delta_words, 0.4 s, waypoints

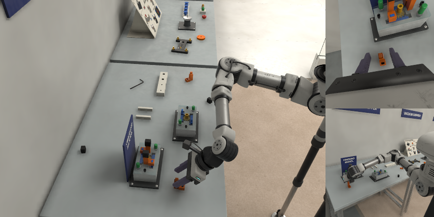R 55 890 676, -64 76 9, 12 -1 99, 54. Base. Camera 952, 0 64 76, 100 0 0

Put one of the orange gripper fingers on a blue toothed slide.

R left 2 down 22 near 1 close 20 B500500500
